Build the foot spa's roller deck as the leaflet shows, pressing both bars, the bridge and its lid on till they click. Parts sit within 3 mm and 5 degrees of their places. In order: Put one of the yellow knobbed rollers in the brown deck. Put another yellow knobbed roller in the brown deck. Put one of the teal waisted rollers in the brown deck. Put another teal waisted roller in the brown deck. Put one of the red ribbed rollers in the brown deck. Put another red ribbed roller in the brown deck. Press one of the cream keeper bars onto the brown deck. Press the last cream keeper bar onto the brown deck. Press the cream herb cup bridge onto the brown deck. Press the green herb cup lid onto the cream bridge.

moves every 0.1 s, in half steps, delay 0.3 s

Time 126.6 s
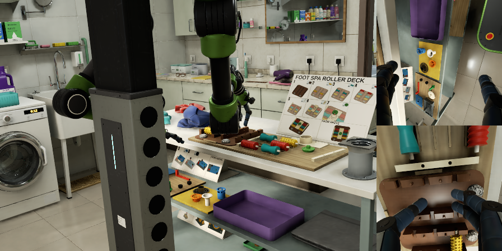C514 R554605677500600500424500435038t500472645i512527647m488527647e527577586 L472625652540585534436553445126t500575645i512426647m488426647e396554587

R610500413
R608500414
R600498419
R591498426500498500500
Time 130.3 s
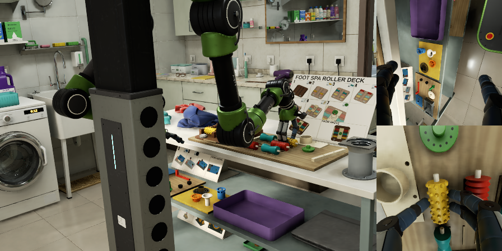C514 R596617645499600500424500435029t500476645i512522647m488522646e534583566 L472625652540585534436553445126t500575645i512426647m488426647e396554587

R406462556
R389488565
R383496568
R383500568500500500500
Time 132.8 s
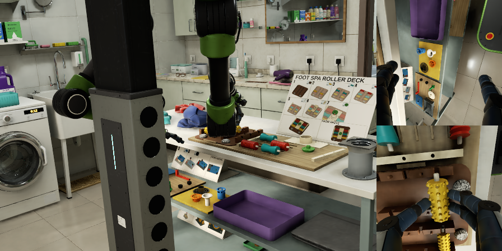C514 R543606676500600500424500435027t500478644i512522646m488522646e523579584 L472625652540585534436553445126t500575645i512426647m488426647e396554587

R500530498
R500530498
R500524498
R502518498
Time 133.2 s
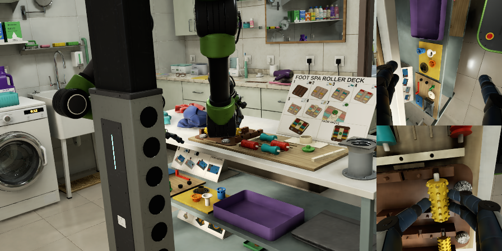C514 R543609676500600501424500435027t500478644i512522646m488522646e523579582 L472625652540585534436553445126t500575645i512426647m488426647e396554587

R502510498
hold
R500502498
hold
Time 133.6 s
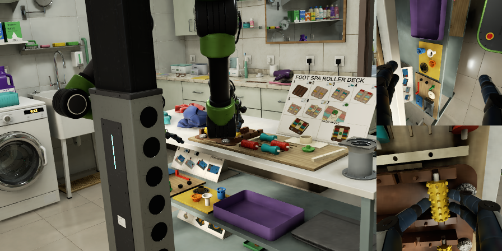C514 R543614676500600501424500435027t500478644i512522646m488522646e523580581 L472625652540585534436553445126t500575645i512426647m488426647e396554587

hold
R500500498t500507498i500493498m500494498
R500498498t500500501i500499500m500499500
Rt500499500i500502500m500501500
R500492498t500498500i500503500m500503500
R504472497t500497499i500503500m500504500
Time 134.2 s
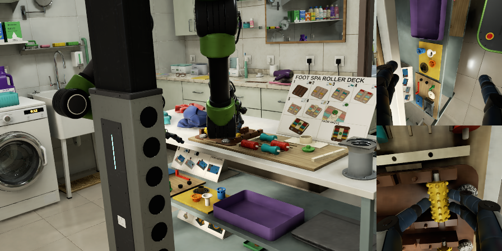C514 R543615676500600501424501436027t500478644i512522646m488522646e523580581 L472625652540585534436553445126t500575645i512426647m488426647e396554587

R511450494
R546444484t500499500i500503500
R582454470t500499501m500502500
R615474459t500499501
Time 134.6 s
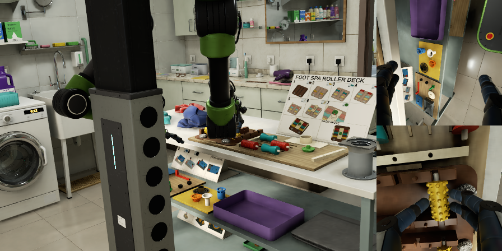C514 R543613676500600501424500435032t500475645i512524647m488524646e523580581 L472625652540585534436553445126t500575645i512426647m488426647e396554587

R628488455498498500500
R624496456t500499500
R613498459
R592498467
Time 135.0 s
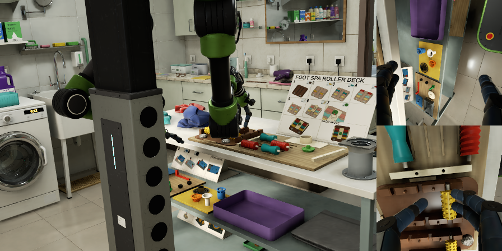C514 R554605673500600501424500435037t500473645i512527647m488527646e527580581 L472625652541585534436553445126t500575645i512426647m488426647e396554587

R571500474
R542498485
hold
hold
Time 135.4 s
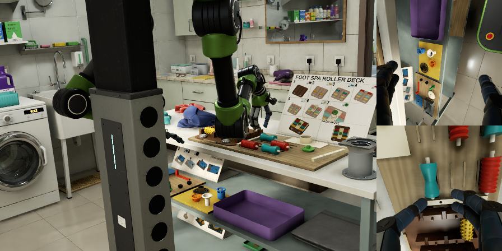C514 R574605666499600500424499435038t500472645i512527647m488527646e532580579 L472625652540585534436553445126t500575645i512426647m488426647e396554587

hold
hold
hold
hold
R498500498
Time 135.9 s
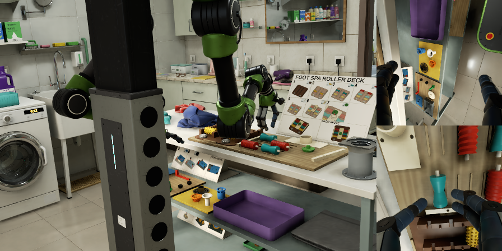C514 R579605664500600500424500435038t500472645i512527647m488527646e534580579 L472625652540585534436553445126t500575645i512426647m488426647e396554587

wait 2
R498518498t500501500i500498500m500499500
R500538498t500506499i500494499m500495499
R500552498t500502500i500498500m500498500
R500552500t500508498i500494498m500494499
R500544500t500499501i500501501m500500501
R498534498t500498501i500502501
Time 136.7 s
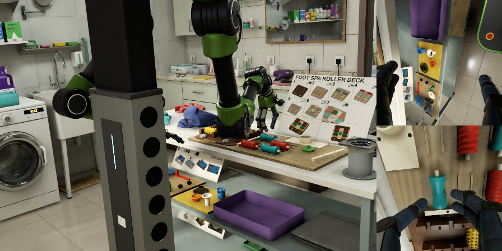C514 R579608664500600500424500435035t500473645i512525647m488526646e533580578 L472625652540585534436553445126t500575645i512426647m488426647e396554587

R500520498i500503501
Rm500501500
hold
hold
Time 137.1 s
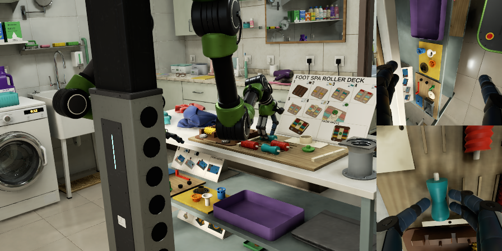C514 R579616664500600500424500435031t500476645i512524647m488524647e533581576 L472625652540585534436553445126t500575645i512426647m488426647e396554587

Rt500504500i500495500m500495500
R500500498t500505500
Rt500505500i500494500m500495500
Rt500505500i500494500m500495500
Rt500505500i500494500m500495500
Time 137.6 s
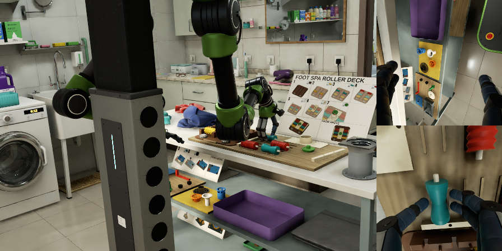C514 R579617664500600500424500435032t500475646i512524647m488524647e532581576 L472625652540585534436553445126t500575645i512426647m488426647e396554587

R500494498t500503499i500497499m500497499
R500474498t500509496i500493497m500493497
R496446503t500515493i500489495m500489495
R479422520t500516493i500488495m500488495
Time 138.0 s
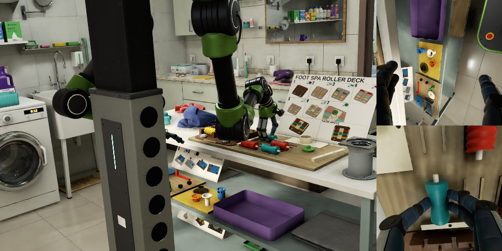C514 R579617664500600500424500435022t500480646i512519648m488519647e532581576 L472625652540585534436553445126t500575645i512426647m488426647e396554587

R458416539t500515494i500487495m500488496
R432438566
R412466585
R400490597
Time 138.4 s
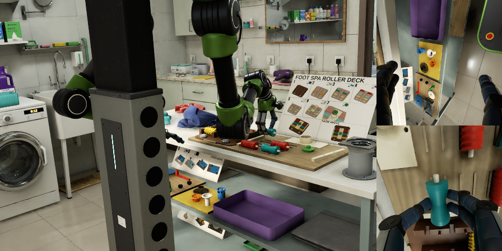C514 R577608666500600500424500435020t500482644i512519646m488519646e533580577 L472625652540585534436553445126t500575645i512426647m488426647e396554587

R397496600
R395498600
R397498600
R397498600
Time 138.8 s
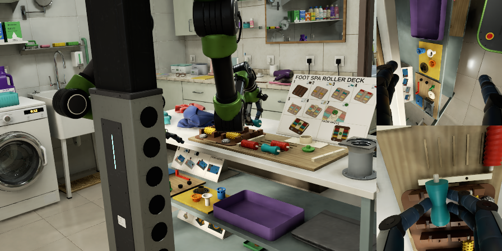C514 R563602680500600500424500435020t500482644i512519646m488519646e531576588 L472625652540585534436553445126t500575645i512426647m488426647e396554588

R398498598
R405500590
R416502581
R435514559
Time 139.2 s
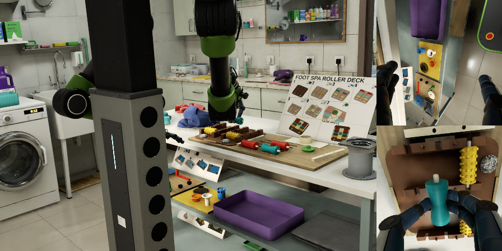C514 R545603697500600499424500435020t500482644i512519646m488519646e526569601 L472625652540585534436553445126t500575645i512426647m488426647e396554588

R456524540
R477522518
hold
hold
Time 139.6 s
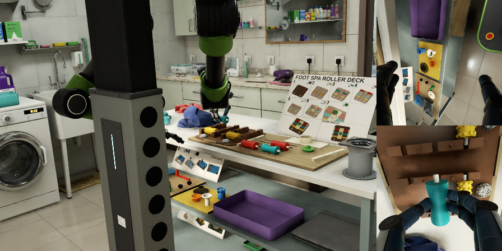C514 R532604711500600499424500435020t500482644i512519646m488519646e520560613 L472625652540585534436553445126t500575645i512426647m488426647e396554588

hold
hold
hold
hold
R502498500
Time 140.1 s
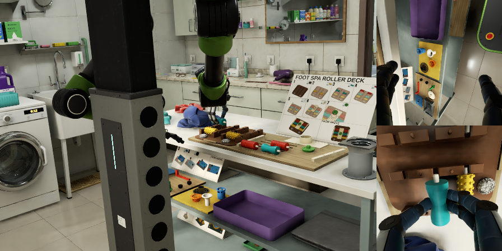C514 R530606713500600500424500435020t500482644i512519646m488519646e519558615 L472625652540585534436553445126t500575645i512426647m488426647e396554588

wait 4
R499508496
R501518496
R501528496
R501530496
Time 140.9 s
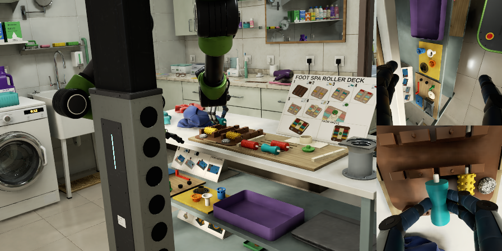C514 R530606713500600500424500435020t500482644i512519646m488519646e519558615 L472625652540585534436553445126t500575645i512426647m488426647e396554588

R500530498
R500528498
R500524498
R500518498
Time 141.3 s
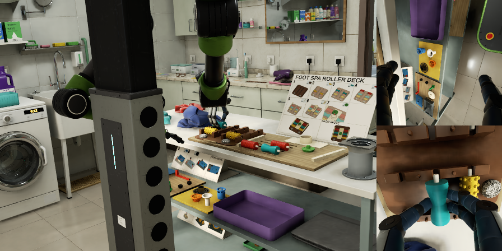C514 R530611713500600500424500435020t500482644i512519646m488519646e519559615 L472625652540585534436553445126t500575645i512426647m488426647e396554588

hold
hold
hold
Rt500510497i500490497m500490497
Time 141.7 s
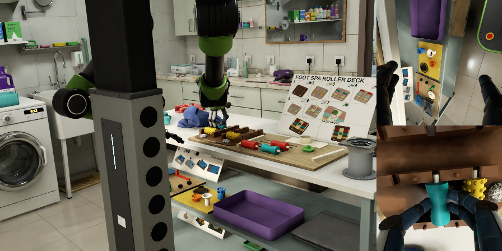C514 R530615713500600500424500435020t500482644i512519646m488519646e519559615 L472625652540585534436553445126t500575645i512426647m488426647e396554588

Rt500504499i500496499m500497499
R499496496t500499500i500501500m500501500
R499492496t500498500i500502500m500502500
R501470496t500497500i500503500m500503500
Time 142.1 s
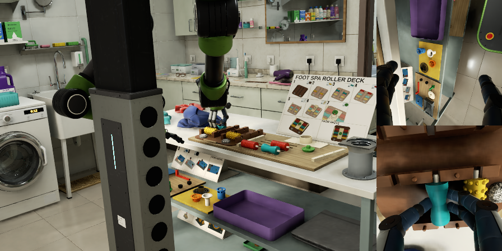C514 R530616713500600500424500435020t500481645i512519646m488519646e519559615 L472625652540585534436553445126t500575645i512426647m488426647e396554588

R504448489t500497500i500504500m500504500
R520440460i500504500
R536450423t500498500m500503500
R551470390t500498500
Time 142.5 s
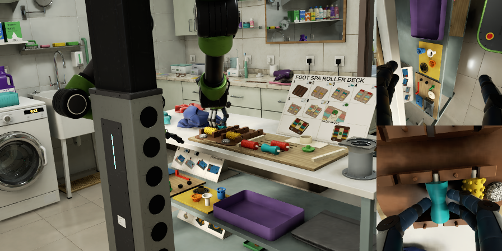C514 R530613712500600500424500435026t500478645i512521647m488521646e519559614 L472625652540585534436553445126t500575645i512426647m488426647e396554588

R559484375t500498500
R562494370
R562498370
R562500370
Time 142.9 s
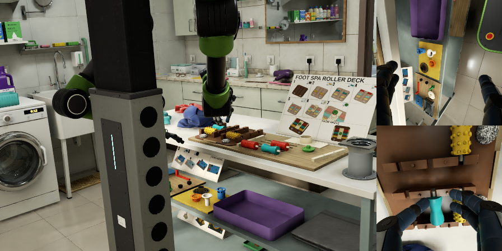C514 R536605700500600501424500435032t500475645i512525647m488524646e521566606 L472625652540585534436553445126t500575645i512426647m488426647e396554588

R562500370
R562500370
R562500370
R562500370
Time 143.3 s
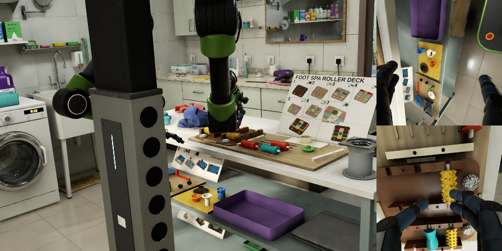C514 R547605679500600501424500435033t500474645i512525647m488525646e525577588 L472625652540585534436553445126t500575645i512426647m488426647e396554587

R560500371
R560500373
R561500375
R558500381
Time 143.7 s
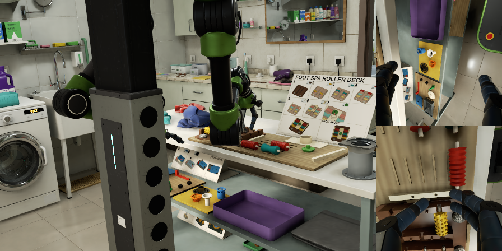C514 R557605657500600501424500435033t500474645i512525647m488525646e526583570 L472625652540585534436553445126t500575645i512426647m488426647e396554587

R551500392
R542500412
R532500432
R520500458
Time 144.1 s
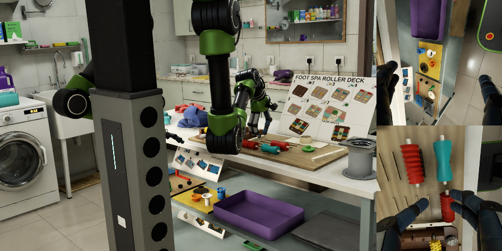C514 R568605636499600501424500435033t500474645i512525647m488525646e523585554 L472625652540585534436553445126t500575645i512426647m488426647e396554587

hold
R503500493
hold
hold
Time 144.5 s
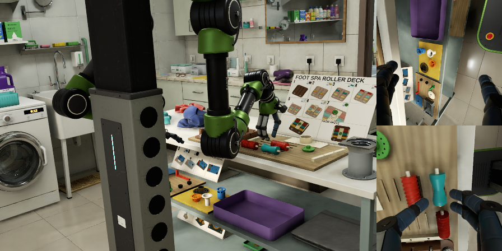C514 R573605625499600501424500435033t500474645i512525647m488525646e520585547 L472625652540585535436553445126t500575645i512426647m488426647e396554587

hold
hold
R500502502
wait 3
R500518500
R500538500
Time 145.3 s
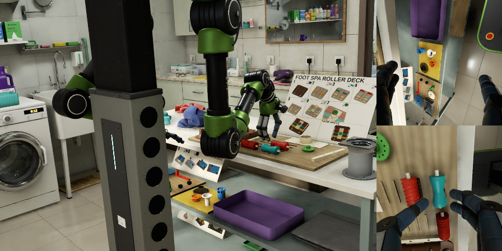C514 R573605625500600500424500435033t500474645i512525647m488525646e519585546 L472625652540585535436553445126t500575645i512426647m488426647e396554587

R498552498
R500552500
R500544500
R500534500
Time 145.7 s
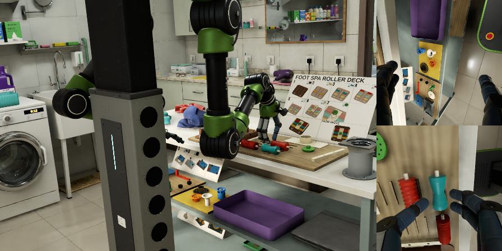C514 R573608625500600500424500435033t500474645i512525647m488525646e519585546 L472625652540585535436553445126t500575645i512426647m488426647e396554587

R500520498
hold
hold
hold
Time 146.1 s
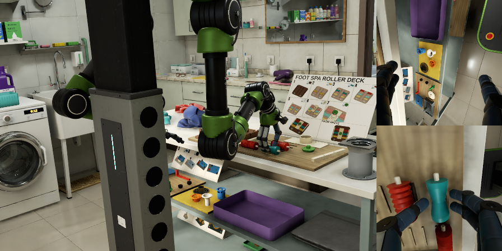C514 R573616625500600500424500435033t500474645i512525647m488525646e517585543 L472625652540585535436553445126t500575645i512426647m488426647e396554587

R500500500t500503500i500496500m500496500
Rt500504500i500495500m500495500
Rt500504500i500495500
Rt500504500i500495500m500495500
R500500500t500504500i500495500m500495500
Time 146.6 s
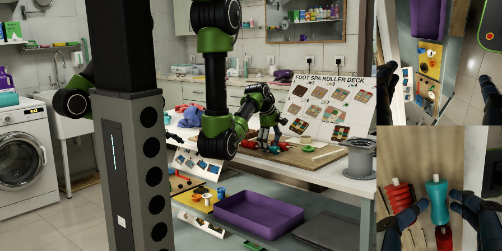C514 R573617625500600500424500435032t500475645i512524647m488524646e517585543 L472625652540585535436553445126t500575645i512426647m488426647e396554587

R500496500t500501500i500499500m500498500
R500476500t500505498i500495498m500496498
R499452504t500511496i500491497m500492497
R493426521t500516494i500487496m500488496
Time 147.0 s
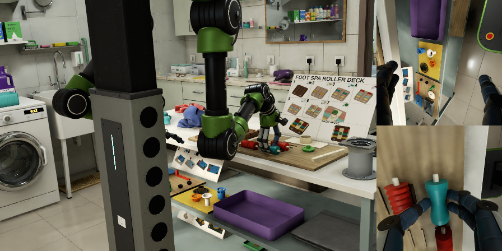C514 R573617625500600500424500435023t500479645i512520647m488520647e517585543 L472625652540585535436553445126t500575645i512426647m488426647e396554587

R485416545m500489496
R474434579i500487495m500488496
R465464607
R459488624
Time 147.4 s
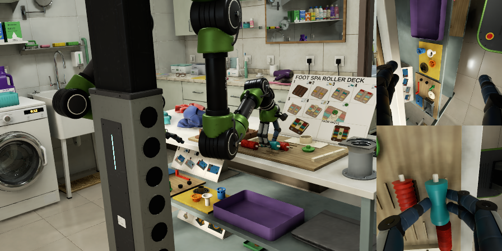C514 R573611626500600500424500435020t500481645i512518647m488518646e518585545 L472625652540585535436553445126t500575645i512426647m488426647e396554587

R458498628
R456498629
R456498629
R456498629
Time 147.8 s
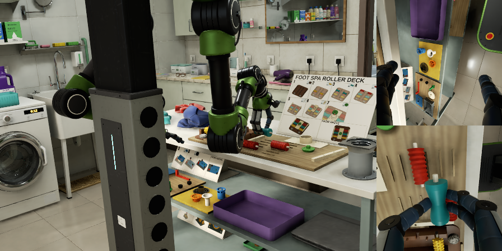C514 R568602642500600500424500435020t500481645i512518646m488518646e525585559 L472625652540585535436553445126t500575645i512426647m488426647e396554588

R458498626
R460502616
R466504601
R474516575
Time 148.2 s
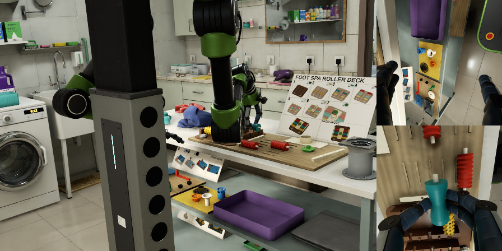C514 R560602664500600499424499435020t500481645i512518646m488518646e528581576 L472625652540585535436553445126t500575645i512426647m488426647e396554588

R484524549
R492522524
hold
hold
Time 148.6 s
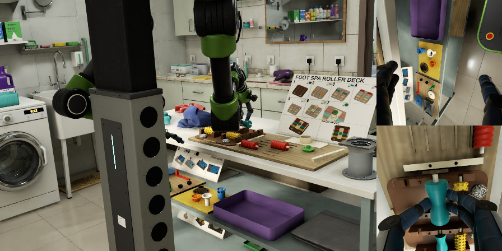C514 R554603682500600499424499435020t500481645i512518646m488518646e528575590 L472625652540585534436553445126t500575645i512426647m488426647e396554588

hold
hold
hold
hold
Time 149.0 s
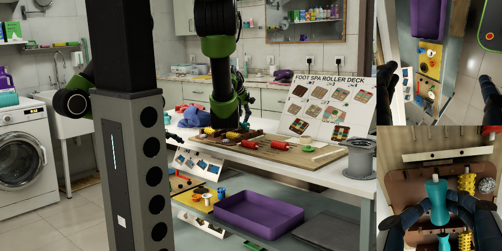C514 R553606686500600500424500435020t500481645i512518646m488518646e527575592 L472625652540585534436553445126t500575645i512426647m488426647e396554587

hold
R499498496
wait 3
R500508498
R500518498500500498500
R499528496
R499532496
R500530498
